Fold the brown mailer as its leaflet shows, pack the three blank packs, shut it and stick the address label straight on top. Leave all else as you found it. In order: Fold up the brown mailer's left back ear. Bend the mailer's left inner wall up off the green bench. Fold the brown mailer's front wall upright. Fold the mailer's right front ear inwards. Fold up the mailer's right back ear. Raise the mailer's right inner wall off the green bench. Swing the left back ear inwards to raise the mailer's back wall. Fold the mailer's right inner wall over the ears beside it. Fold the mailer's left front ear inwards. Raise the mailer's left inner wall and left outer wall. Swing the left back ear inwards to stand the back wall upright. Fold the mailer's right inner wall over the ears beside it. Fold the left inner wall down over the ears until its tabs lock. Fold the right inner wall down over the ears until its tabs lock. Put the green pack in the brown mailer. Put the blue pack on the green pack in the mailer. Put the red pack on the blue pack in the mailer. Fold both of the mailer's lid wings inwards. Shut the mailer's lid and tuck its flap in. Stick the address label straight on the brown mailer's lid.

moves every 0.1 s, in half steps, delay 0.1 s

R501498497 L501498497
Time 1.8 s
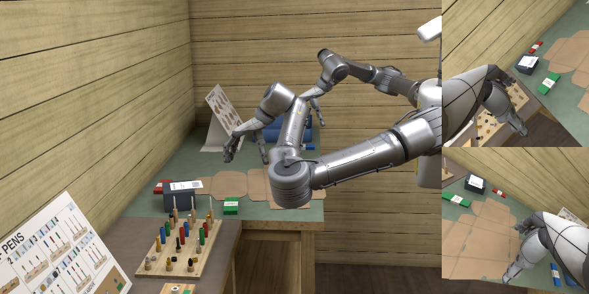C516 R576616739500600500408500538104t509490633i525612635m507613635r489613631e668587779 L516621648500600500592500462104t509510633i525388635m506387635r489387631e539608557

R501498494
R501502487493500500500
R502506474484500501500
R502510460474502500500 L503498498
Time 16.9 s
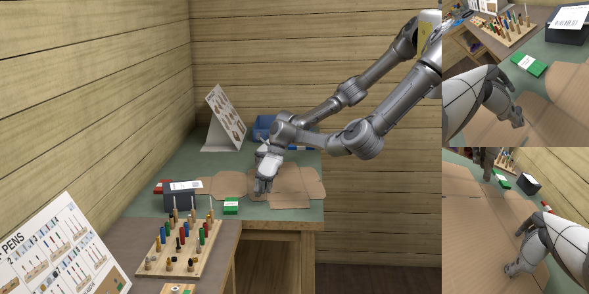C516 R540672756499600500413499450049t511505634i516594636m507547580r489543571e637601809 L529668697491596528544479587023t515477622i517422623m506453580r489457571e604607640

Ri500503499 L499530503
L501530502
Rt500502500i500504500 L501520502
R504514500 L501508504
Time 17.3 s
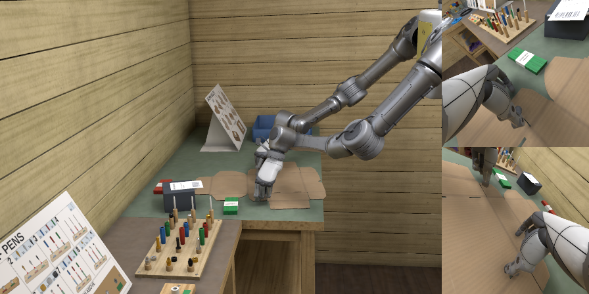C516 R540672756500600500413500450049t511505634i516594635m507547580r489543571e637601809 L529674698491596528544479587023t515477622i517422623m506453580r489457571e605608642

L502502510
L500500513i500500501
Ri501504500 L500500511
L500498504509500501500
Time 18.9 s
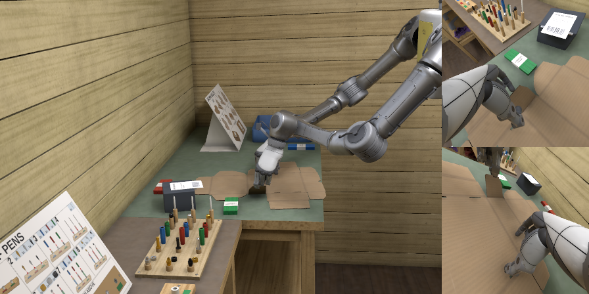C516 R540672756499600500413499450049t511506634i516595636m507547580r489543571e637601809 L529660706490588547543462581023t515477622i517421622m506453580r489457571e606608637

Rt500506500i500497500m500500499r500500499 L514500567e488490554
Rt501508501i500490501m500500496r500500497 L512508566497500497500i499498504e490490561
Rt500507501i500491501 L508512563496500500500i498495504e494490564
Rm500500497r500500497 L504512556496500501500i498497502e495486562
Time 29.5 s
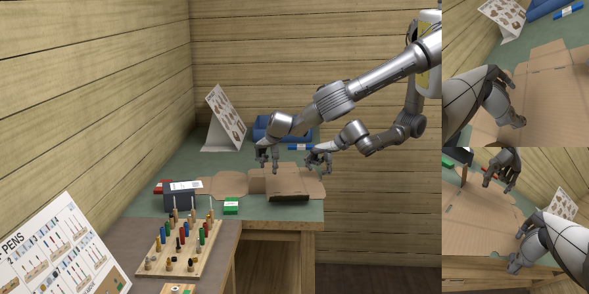C516 R588669748482598510415479549023t515524622i517578624m507547581r489543572e691632780 L539660737501600500546500411049t511494634i517405635m506453580r489457571e582576638

L504550499
L504538499
L504530499
L501522497
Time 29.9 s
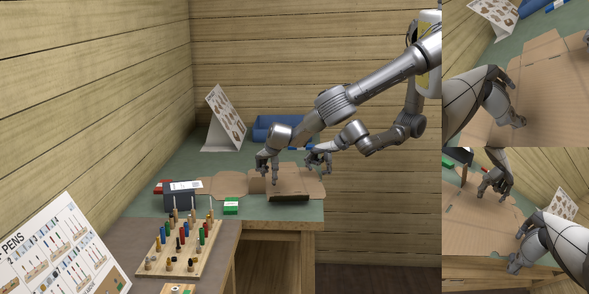C516 R588669748482598510415479549023t515524622i517578624m507547581r489543572e691632780 L539670737500600500543500410049t511494634i517405635m506453580r489457571e584580643

L502516499
L504516499
L504518499i499498501
hold
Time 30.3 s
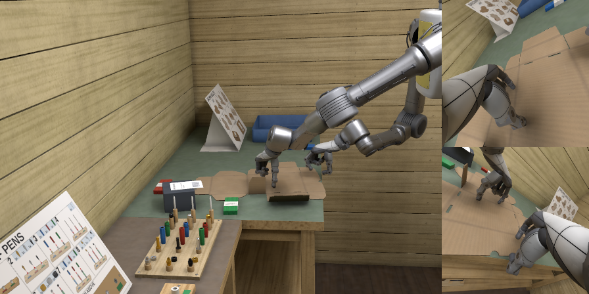C516 R588669748482598510415479549023t515524622i517578624m507547581r489543572e691632780 L539672737499600500543500410049t511495634i516406635m506453580r489457571e585582644

L503518497i500497501
Lt500498500i500495500
hold
Li500494500
R499500503 Lt500497501
R497500503 Li500493500
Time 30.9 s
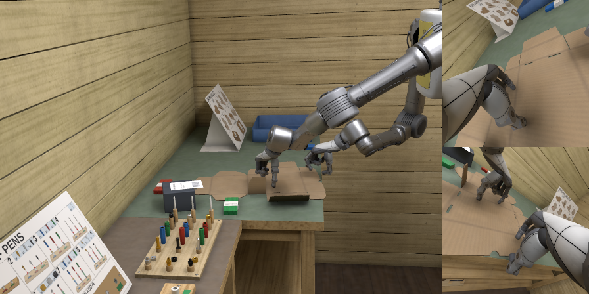C516 R588669748482598510415479549023t515524622i517578624m507547581r489543572e691632780 L539672737499600501543501410049t511495633i516407636m506453580r489457571e585582644

Li500493499
Li500493499
Lt500497500i500499500
Lt500492500i500506500m500500497r500500497
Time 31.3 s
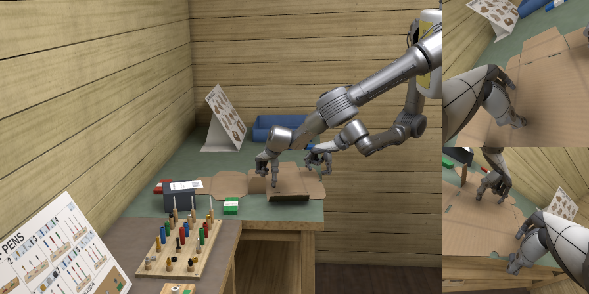C516 R588669748482598510415479549023t515524622i517578624m507547581r489543572e691632780 L539672737500600500544501410049t511494634i516406635m506453580r489457571e585582644

R500510500 Lt500492500
R498524501 Lt500492500i500505500m500500497r500500497
R498530501 Lt500493500i500503500m500500497r500500497
R497522499 Lt500494500i500502500m500500497r500500497
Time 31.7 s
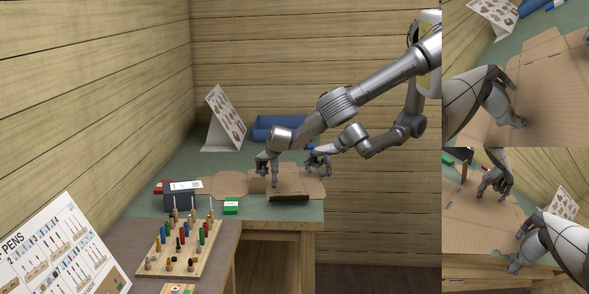C516 R587672748482598511415479549023t515523622i517578624m507547581r489543572e691632780 L539672737499600501543501410049t511495634i516407635m506453577r489457568e585582644

R496512500 Lt500495500i500501500r500499498
R490504502 Li500500501r500499500
R487502500 Lt500496500m500500501r500500501
R487502500 Lm500500502r500500502
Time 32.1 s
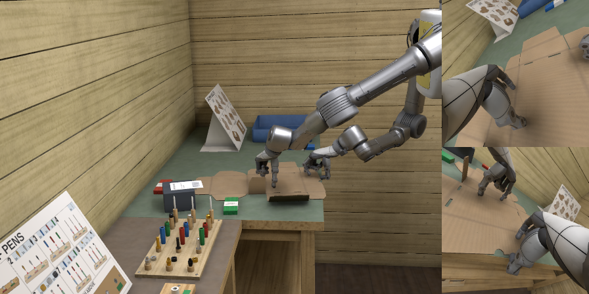C516 R586674748482598510415479549024t515523622i517578624m507547581r489543572e690632779 L539672737499600501543501410049t511495634i516407635m506453574r489456566e585582645

R491498499502500506500 Lt500497500i500499500m500500503r500500502
R495492498508500516500t501503501 Lr500500502
R503490497507500514500t501505500
R512496498501502502500t501507500 Lt500497501m500500501r500500501
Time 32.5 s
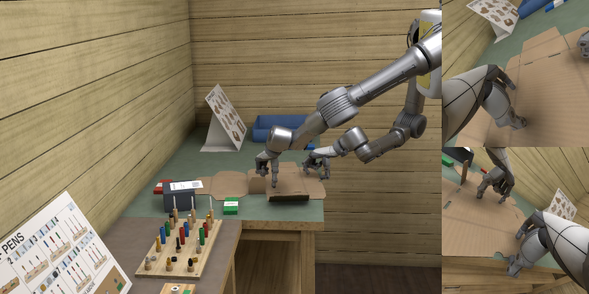C516 R585673748476596514417473548027t515520623i517578624m507547581r489543572e690632779 L539672737499600501543501410049t511496633i516407635m506453577r489456568e585582644

R513504500495502493500t501506499e503498503 Lr500500501
R504510500494500489500 Lm500500501
R496508501495500491500t500499500
R490504502
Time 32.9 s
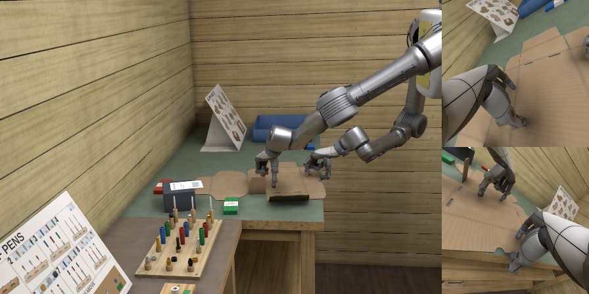C516 R587674748481598511416478549021t516526622i517578624m507547581r489543572e691632780 L539672737499600501543501410049t511495634i516407635m506453578r489456569e585582645

R487502500t500498500 Lt500495500i500501500
R489502500t500499500 Lm500500499r500500499
R491500499505500507500 Lm500500498r500500498
R495496498511500519500 Lt500496500i500501500
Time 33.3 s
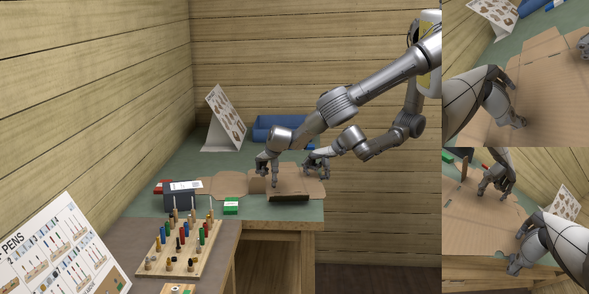C516 R585674748482598510416479549026t515521622i517578624m507547581r489543572e689632779 L539672737499600500543501410049t511495634i516407635m506453578r489456569e585582645

R500492496516500526500 Li500500501
R503490497517500528500t501505501 Lt500497500r500500501
R501490497513500523500t501506500 Li500499500m500500501
R497488499507500512500t501507500
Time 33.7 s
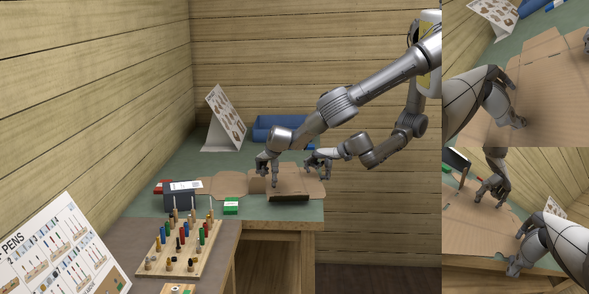C516 R585672748465592521421460546027t514519623i517578624m507547581r489543572e692632780 L539672737499600501543501410049t511495633i516407636m506453576r489456568e585582644

R494484500502500506500t502508499 Lr500500501
R494480500t502509499 Lm500500501
R491476499t502510498
R487472499t502511498e486500503 Lm500500501
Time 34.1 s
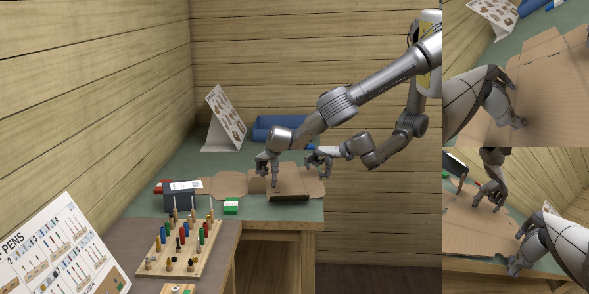C516 R585669748462590522422456545027t514519624i517578624m507547581r489543572e693632780 L539672737499600500543500410049t511495633i516406635m506453578r489456569e585582645

R480468499t502511497e479500501 Li500499501r500500501
R474466499t502512497e473500497
R463468499t503513497
R452474498t503514497
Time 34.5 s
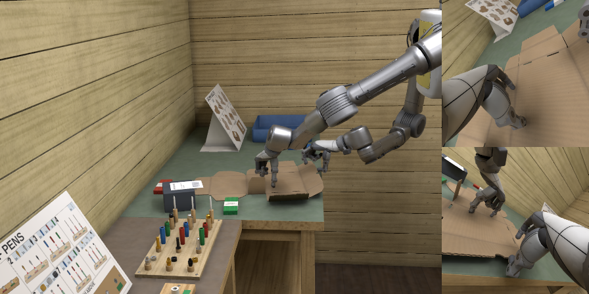C516 R582663749463590522422456545027t515520622i517578624m507547581r489543572e690632781 L538672737499600500543500410049t511494633i515405635m506453578r489456570e585581645

R444480499
R438486499t502512499
R433494503 Lt500499500i503503500
R435498503t501505500e442492494 Lm500500499r500500499
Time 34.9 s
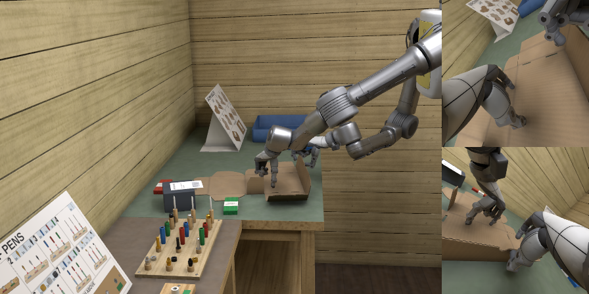C516 R570659748462590522422456545017t516530620i517578624m507547581r489543572e681632778 L538672737499600500544501410049t511493633i514404635m506453578r489456570e585582645

R442504504t500502501e445492495
R448512504t500501501e455492493 Lt500499501
R460516502t500500501e466494493
R473516501t500500499 Li502502501
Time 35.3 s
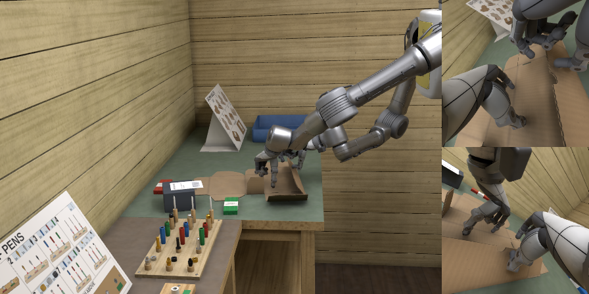C516 R559661749462590522422456545018t516528622i517578624m507547581r489543572e671630777 L538672737499600500544500410049t511493634i515403635m506453578r489456569e585582645

R482512502t500500499 Lm500500501
R489510500t500501500
R491510499t500502501 Lr500500501
Rt500502501
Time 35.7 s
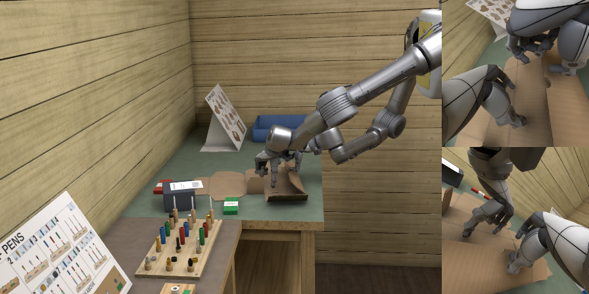C516 R556663749462590522422456545022t516525621i517578624m507547581r489543572e668630776 L538672737499600500544500410048t511493634i514403635m506453578r489456569e585582645

R494508500t500501502
hold
hold
Rt500501502
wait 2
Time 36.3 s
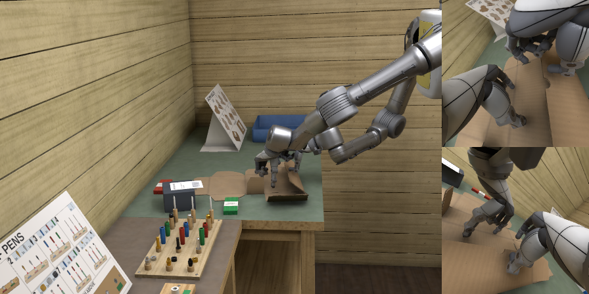C516 R556663749462590522422456545022t515524621i517578624m507547581r489543572e667630776 L538672737499600500543500410048t511493634i514403635m506453578r489456570e585582645

Rt500500503
hold
hold
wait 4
Rt500499503
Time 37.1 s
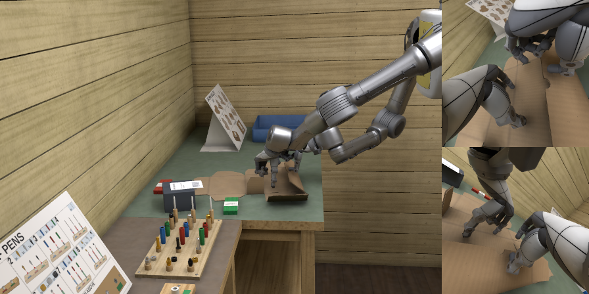C516 R556663749462590522422457545022t515524622i517578624m507547581r489543572e667630776 L538672737499600500543500410048t511493634i514403635m506453578r489456570e585582645

hold
hold
hold
hold
hold
hold
Rt500498502
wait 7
R496512500
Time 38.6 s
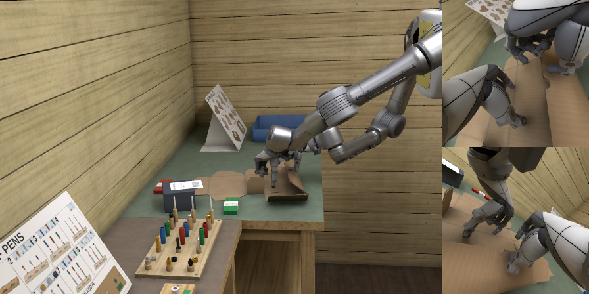C516 R556663749462590522422457545022t515524622i517578624m507547581r489543572e667630776 L538672737499600500543500410048t511493634i514403635m506453578r489456570e585582645

hold
hold
Rt500497502
hold
hold
hold
hold
hold
hold
hold
hold
hold
Rt499497502
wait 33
Rt500498502
hold
hold
hold
hold
hold
hold
hold
hold
hold
hold
hold
hold
hold
hold
hold
hold
hold
hold
Rt500497502
hold
hold
hold
Lt500497500i502505500r500500499
Lm500500498r500500498
Lt500497500m500500497r500500497
Lt500498500i502504501
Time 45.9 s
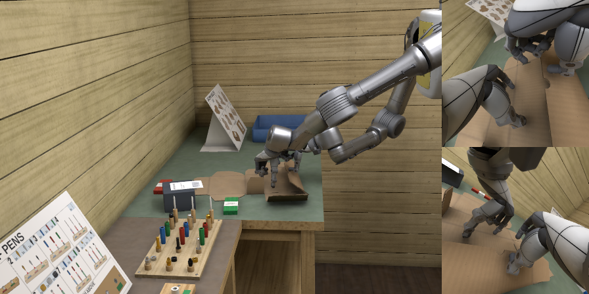C516 R555663749462590522422456545023t515524622i517578624m507547581r489543572e667630776 L538672737499600500543500410048t511493634i515403635m506453578r489456569e585582645

hold
Lt500499500i502503501m500500501r500500501
hold
Li502502500m500500502
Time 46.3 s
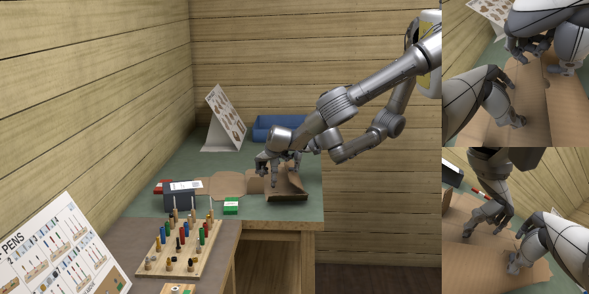C516 R555663749462590522422456545023t515524622i517578624m507547581r489543572e667630776 L538672737499600500544500410048t511493634i515404635m506453576r489456568e585582645

Lr500500501
hold
Lt500500501m500500501r500500501
hold
Li501502501
R499508498 Lr500500501
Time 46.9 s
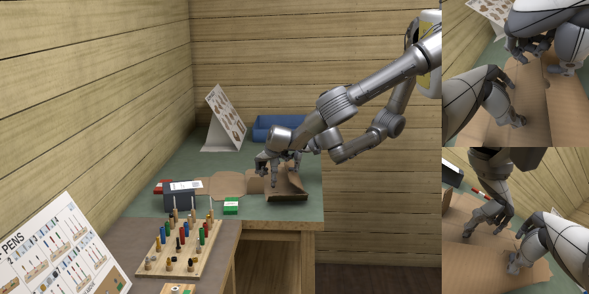C516 R555663749462590522422456545023t515524622i517578624m507547581r489543572e667630776 L538672737499600499543500410048t511493634i515403635m506453578r489456569e585582645

R512496498
R529482498
R551476498t499497501 L508510497t500496500i501505501m500500499r500500499
R565476497e547506512 L507504495t500494500i501506501m500500497r500500497
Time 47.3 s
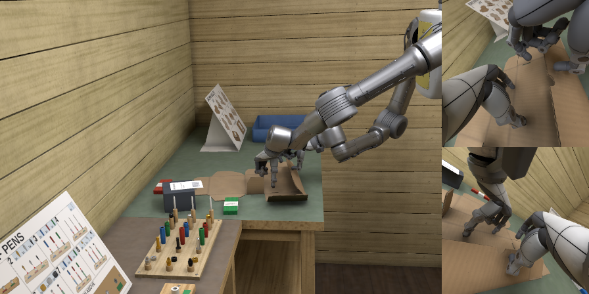C516 R559660749462590522422456545025t515522623i517578624m507547581r489543572e670630776 L538672737500600500544500410048t511493634i515404635m506453578r489456570e585582645

R568484499 L508498497t500494500i501507501
R563492498t500501499 L506492498t500492500i501510500m500500497r500500497
R540496498t501502499 Lt500497500i501505500m500500497r500500497
Lt499507499i500493499m500500505r500501505
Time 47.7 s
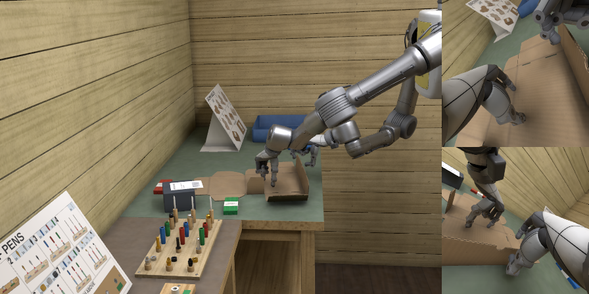C516 R572657749462590522422456545025t515522623i517578624m507547581r489543572e681632779 L539671737500600500544500410037t513486634i516412636m506453575r489456566e585582643

hold
Lt499506500
hold
hold
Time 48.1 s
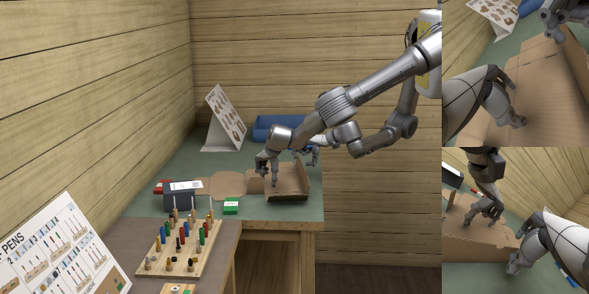C516 R573657749462590522422456545024t515523622i517578624m507547581r489543572e682632779 L539671737500600500544500410049t511494634i516404635m506453580r489457572e585581643

R506498498
R506494498 L504494500
R505472507 L504480500
R502454516 L502466499
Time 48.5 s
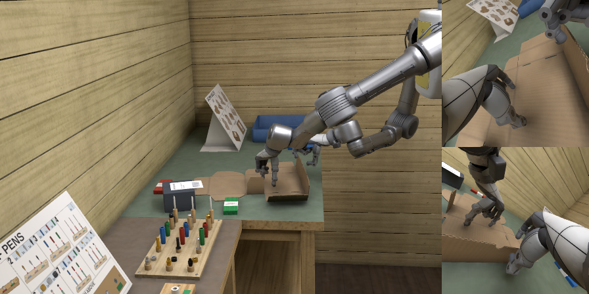C516 R573656749462590522422456545024t515523622i517578624m507547581r489543572e682632779 L539670737500600500544500410049t511494634i516404635m506453580r489457572e585581643

R503466514 L501472497
hold
hold
hold
hold
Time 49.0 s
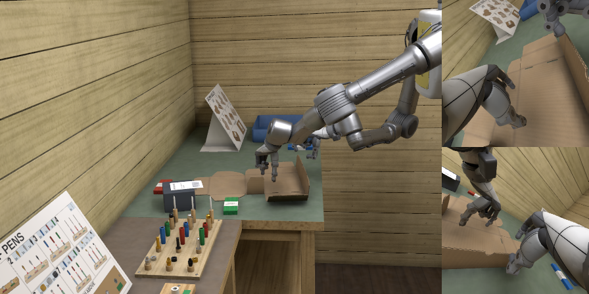C516 R573651751462590522422456545024t515523622i517578624m507547581r489543572e682632780 L539666737500600500544500410049t511494634i516404635m506453580r489457572e583579641

hold
R503498497 L506498500
hold
hold
hold
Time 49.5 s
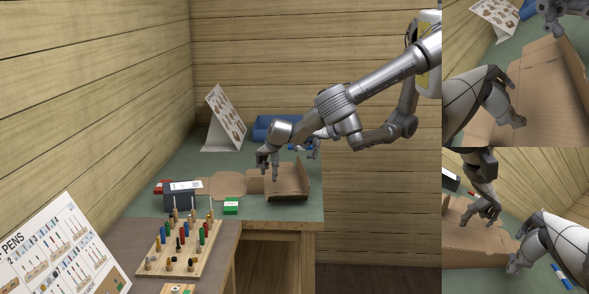C516 R573651751462590522422456545024t515523622i517578624m507547581r489543572e682632780 L539666737500600500544500410049t511494634i516404635m506453580r489457572e583579641

R527508539497482491500e528486564 L548486480500526500500t499504500i500496501
R552516579496464482500e560466629 L595476463500554500500t499507499i500493500
R566518597494456479500e570444655 L613470454500562500500t498510500i500491500
R567518595492454479500e564424656 L608476458499558498500t498510500i500491500
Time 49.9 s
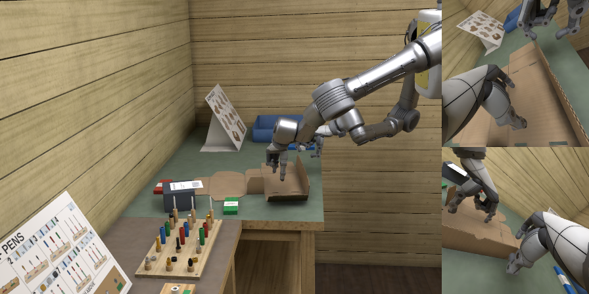C516 R580653761467593514412464532023t515523622i517578624m507547581r489543572e689628793 L552663732499600500520500402057t510499634i516398635m506453580r489457572e581573635

R564518594492454479500e555402655 L567510473499538496500t499509499i501491499
R558516587493458481500e542390638 L526544488
R535508555495474487500 L509552497
L511542496
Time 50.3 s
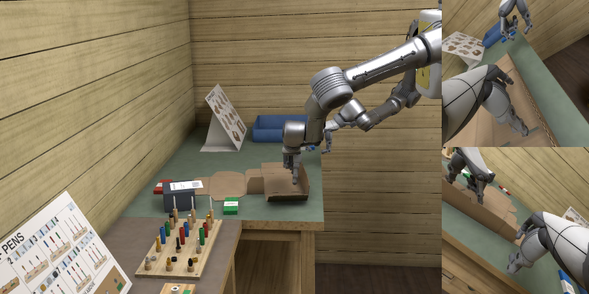C516 R593657780478598502403478504023t515523622i517578624m507547581r489543572e702609824 L563667728500600500498500400073t509509633i517388634m506453580r489457572e578565632

L515528494
L515520494
L512516498
R503500501 L506514500
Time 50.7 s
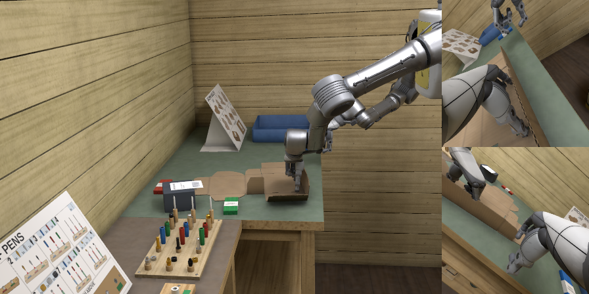C516 R594657780479598500402479502023t515523622i517578624m507547581r489544572e702605828 L565673727500600500498500400074t509510633i516387634m506453580r489457572e580571633

L504514499500500500500
L503514497
Lt500498501i501500500
Lt500497501
hold
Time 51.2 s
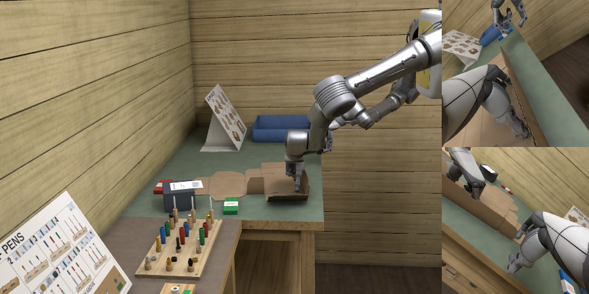C516 R594657780479598500402479502023t515523622i517578624m507547581r489543572e702605828 L565673728500600501498501400075t508512632i516388634m506453580r489457572e581571633

Lt500496501
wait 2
Lt501495501i502500500
Li502501500
hold
Lt501494502
Lt501493502
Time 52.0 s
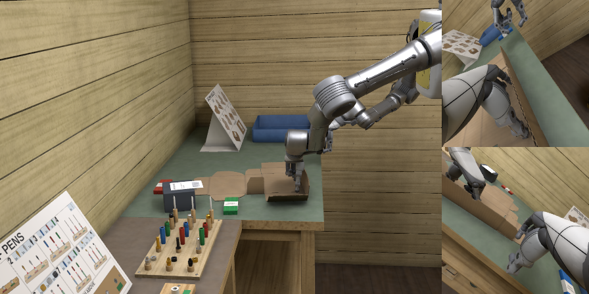C516 R594657780479598500402479502023t515523622i517578624m507547581r489543572e702605828 L565673728500600500498500400076t509512632i516387633m506453580r489457572e581571633

Lt501494501i502503501
Li501505502
Li501507502
Li501509503
Li501511503
Li502513503
Li502514503
R499502498 Li502514504
R494530496 Li501514504
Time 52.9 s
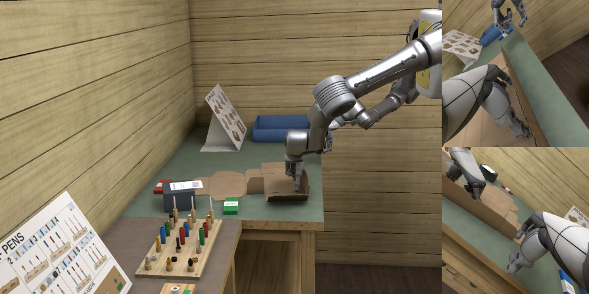C516 R594657780479598500402479502023t515523622i517578624m507547581r489543572e702605828 L565673728500600501498501400074t509511632i517388634m506453580r489457572e581571633

R485564495
R465560498 Li501513503
R445530501
R441508501
